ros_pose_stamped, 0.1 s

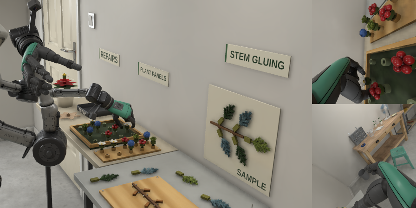R 358 -451 1224, 73 -58 -35, -65 -75 -10, 96, tips 15 -12 123, 21 106 124, 4 106 125, -13 107 122, -28 104 102. L 687 196 842, 34 46 -82, -84 54 -5, 25, tips 16 -19 124, 15 -74 126, 6 -44 74, -10 -40 65, -22 -40 58. Base. Camera 271 -1342 1414, 32 90 -28, 94 -33 3
right_pose: {position: {x: 0.3578, y: -0.4513, z: 1.2235}, orientation: {x: 0.760, y: -0.314, z: 0.547, w: 0.159}}
right_gripper: {position: 0.0960}
right_thumb: {thumb_x: 0.0149, thumb_y: -0.0121, thumb_z: 0.1231}
right_index: {index_x: 0.0211, index_y: 0.1057, index_z: 0.1242}
right_middle: {middle_x: 0.0039, middle_y: 0.1063, middle_z: 0.1253}
right_ring: {ring_x: -0.0126, ring_y: 0.1067, ring_z: 0.1216}
right_little: {little_x: -0.0281, little_y: 0.1044, little_z: 0.1022}
left_pose: {position: {x: 0.6875, y: 0.1957, z: 0.8415}, orientation: {x: -0.464, y: 0.833, z: 0.124, w: 0.274}}
left_gripper: {position: 0.0246}
left_thumb: {thumb_x: 0.0156, thumb_y: -0.0193, thumb_z: 0.1242}
left_index: {index_x: 0.0153, index_y: -0.0742, index_z: 0.1255}
left_middle: {middle_x: 0.0060, middle_y: -0.0435, middle_z: 0.0736}
left_ring: {ring_x: -0.0097, ring_y: -0.0401, ring_z: 0.0651}
left_little: {little_x: -0.0218, little_y: -0.0397, little_z: 0.0584}
base: {forward: 0.0000, left: 0.0000, turn_left: 0.000}

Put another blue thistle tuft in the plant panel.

right_pose: {position: {x: 0.3577, y: -0.4512, z: 1.2236}, orientation: {x: 0.760, y: -0.314, z: 0.547, w: 0.159}}
left_pose: {position: {x: 0.6870, y: 0.1911, z: 0.8584}, orientation: {x: -0.464, y: 0.833, z: 0.124, w: 0.274}}
left_gripper: {position: 0.0240}
left_thumb: {thumb_x: 0.0157, thumb_y: -0.0193, thumb_z: 0.1242}
left_index: {index_x: 0.0153, index_y: -0.0740, index_z: 0.1255}
left_middle: {middle_x: 0.0059, middle_y: -0.0437, middle_z: 0.0739}
left_ring: {ring_x: -0.0098, ring_y: -0.0405, ring_z: 0.0650}
left_little: {little_x: -0.0215, little_y: -0.0394, little_z: 0.0594}
base: {forward: 0.0000, left: -0.0001, turn_left: 0.000}
